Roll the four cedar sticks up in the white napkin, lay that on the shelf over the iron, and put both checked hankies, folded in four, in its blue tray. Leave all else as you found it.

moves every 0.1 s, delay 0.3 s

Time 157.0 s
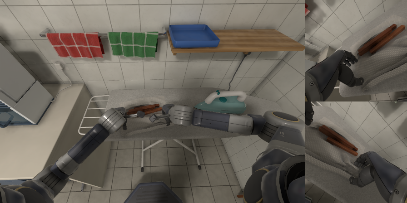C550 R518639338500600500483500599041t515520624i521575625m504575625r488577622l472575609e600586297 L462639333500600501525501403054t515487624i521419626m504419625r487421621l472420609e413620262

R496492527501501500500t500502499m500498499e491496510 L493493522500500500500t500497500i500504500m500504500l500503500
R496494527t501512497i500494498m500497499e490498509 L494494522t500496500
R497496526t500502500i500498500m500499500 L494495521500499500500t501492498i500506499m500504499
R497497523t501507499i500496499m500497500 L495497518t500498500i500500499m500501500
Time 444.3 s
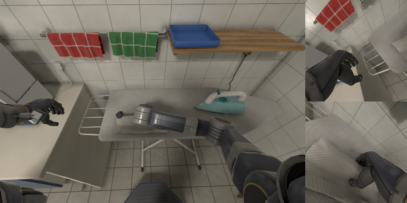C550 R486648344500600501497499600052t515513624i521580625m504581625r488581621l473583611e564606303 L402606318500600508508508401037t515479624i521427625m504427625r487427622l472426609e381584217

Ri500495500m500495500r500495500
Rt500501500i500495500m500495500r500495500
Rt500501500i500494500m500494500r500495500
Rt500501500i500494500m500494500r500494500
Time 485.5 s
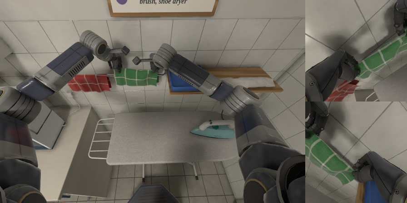C550 R501598390496597526485474595000t515539624i521552626m504551624r488555621l473548609e574577315 L454598389500600505494505400000t516460623i521445625m504447625r488444621l473447609e404565299

hold
hold
hold
hold
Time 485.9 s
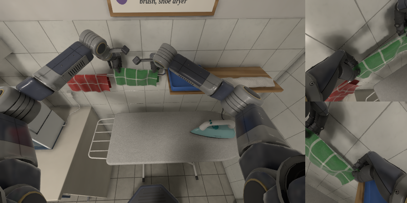C550 R501598390496597526486474595000t515539624i521552626m504551624r488555621l473548609e574577315 L454598388500600505494505400000t516460623i521445625m504447625r488444621l473447609e403565299

hold
R501494498t502516494i499489496m500496499r500499500 L501494498501500500500t501485494i499510496m500505498r500502499e500496500
R501489498t503525489i498484493m500494497r500498499 L501489498502500500500t502477490i499514494m500507497r500503499e500493501
R501487498m500493497r500498499 L500487498502500500500t502476489e500493501
R500487497t503525489i497484493r500498499 L500486497502500500500i498515494
R500485498i497483493 L501485497m500505497r500501500
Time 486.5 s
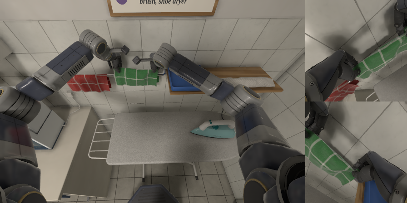C550 R501597390496597526485474595000t515539623i522552626m504551625r488555621l473548609e574576315 L454597388500600505494505400000t516460623i521446625m504447625r488445621l473447609e403565299

R500485498m501493497 L501485497502500500500t501477489i497516493
R501485498t504525488i497482492 L501485497
R501485497m501492496 L500485496502500500500i499517493m501505498r500501500
R501483497501500500500 L501483496502501500500
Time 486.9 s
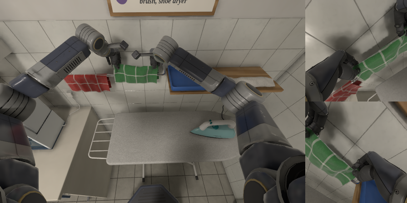C550 R501591390496597526485474595000t515542623i522552626m504550625r488552620l473548609e574573316 L454591388500600508494508401000t517457623i521445626m504450624r488447620l473447609e402561298

R500481496i499481492e499489502 L500480496502501500500
R500478496502499500500e500487502 L500478495503500500500r500501500
R500477495e499488502 L500478494503500500500
R500478494502500501500t504526488m501491496e498490502 L500478494503501500500
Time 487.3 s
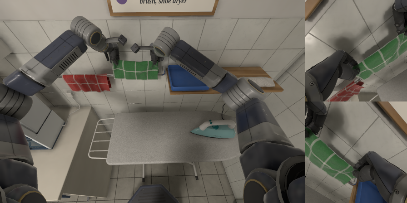C550 R501584389496596526485474595000t514542623i520552626m504550625r488552620l473548609e573570317 L454584387501599511493511401000t516457623i519444626m504450624r488448620l473447609e402559298

R500480494 L500480494503501500500r500501500
R500484493502499500500 L499484493503500500500
R500488492502499500500 L500488492503500499500
R500491491i495482492 L500491490r500501500e495496496
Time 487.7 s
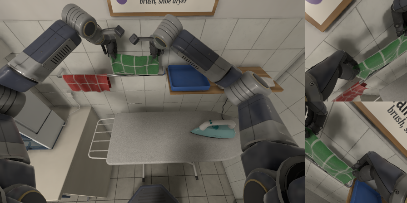C550 R501575388496596529485471595000t514542623i524551626m504550625r488552620l473548609e573565318 L454575386501599515492515401000t516457623i519444626m504450624r488449620l473447609e401555297

R500493489501499500500 L499494488501500500500
R500496485 L499496485
R500497482500499500500 L500496482501500500500r500501500
R499496481 L501496480
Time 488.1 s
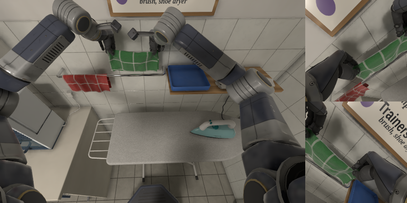C550 R500570385495595531484469594000t514542623i524551626m503549625r488552620l473548609e574563318 L453570383502598519492519402000t517457623i519444626m504450624r488450620l473447609e398554295

R500496481500499500500 L499497479501500500500
R500498481501498500500 L500498479r500501500e491501491
R500499481 L500499480501500500500e492498491
R500502482e504501499 L500502481
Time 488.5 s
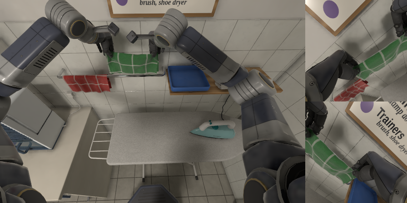C550 R500569378495595531483468593000t514542623i523551626m503549625r488552620l473548609e575564317 L453569376501598521492521402000t517457623i519444626m504450624r488451620l473447609e395555292

R500506482e506502498 L500505481r500501500
R500511481500499500500 L500510481501500500500
R500516481 L500516480
R500520483 L501520481r500501499
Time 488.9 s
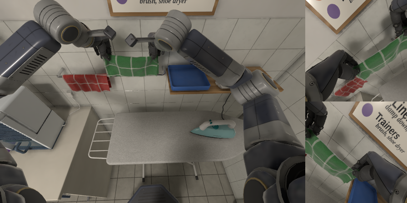C550 R500567371494594532481467593000t514542623i523551626m503549625r488552620l473548609e577563317 L453567368501597522492522403000t517457623i519444626m504450624r488452621l473447609e390553287

R500522484 L500522484500499500500
R500523487499499500500 L500523487r500501500
R501523491e506513495 L501523490
R501523495e506512495 L502523494500500500500e497513494
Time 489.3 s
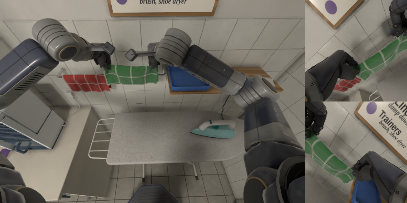C550 R500575363494594532480467592000t514542623i523551626m503549625r488552620l473548609e580568316 L452574360501597523493523403000t517457623i519444626m504450624r488453620l473447609e387559283

R501522497e504513495 L501523496r500501500e499512495
R501523497e503514494 L501523497e499513496
R501524497499500500500e503514494 L501523498e500515496
R500525498e503514494 L500524498r500501500e500516495
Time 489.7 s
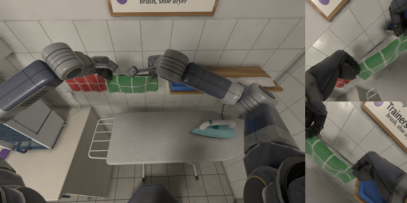C550 R500585360493595532479468592000t514542623i523551626m503549625r488552620l473548609e582574313 L452585356501597524493524403000t517457623i519444626m504450624r488454620l473447609e385565279

R500526498e503514493 L500526497e500516495
R501527498e503515493 L501527498e501516494
R501527498e503515492 L501528498r500501500e501517494
R501528498499500500500e502515492 L500529498e502518493
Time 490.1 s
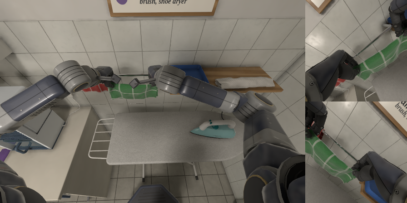C550 R500596359493595531479469593000t514542623i523551626m503549625r488552620l473548609e583581311 L452596355501597524493524403000t517457623i519444626m504450624r488455620l473447609e384572277

R501530498e502515492 L501529498e502517492
R501531498e502515491 L501530498e503518493
R501531498e501515491 L500532498e504519492
R500532499499500500500e500515491 L500533499e504519492
